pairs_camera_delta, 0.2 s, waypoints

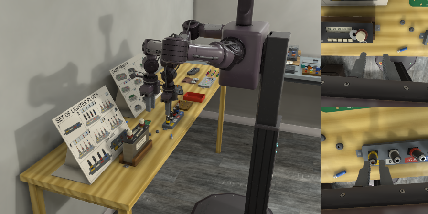R 42 26 1892, 0 92 40, 37 -37 85, 17. L -46 2 1639, -1 92 39, 44 -35 83, 32. Base. Camera 1661, 1 -92 -40

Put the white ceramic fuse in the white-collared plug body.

R: position x=+8 y=-20 z=+24 rotation rx=+0.0 ry=+0.0 rz=-0.1 | L: position x=+0 y=+0 z=+0 | base forward=+0 left=+0 turn_left=+0.0
